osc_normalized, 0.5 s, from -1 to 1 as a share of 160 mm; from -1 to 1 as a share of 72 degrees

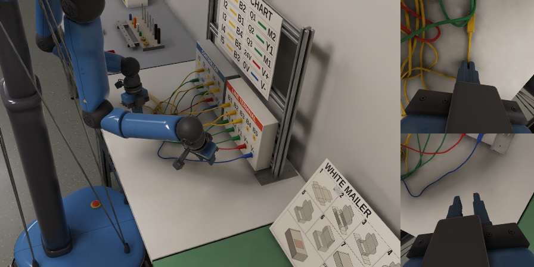R 385 -393 158, 41 28 -87, 56 -83 0, 26. L 282 35 18, 6 -20 -98, -96 -27 0, 3. Base. Camera -98 -1372 1182, 32 69 -65, 92 -38 5

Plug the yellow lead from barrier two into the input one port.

[0.000, 0.000, 0.000, 0.000, 0.000, 0.000, 0.45, -0.179, 0.207, -0.003, 0.004, 0.000, 0.191, 1.00, 0.000, 0.000, 0.000]
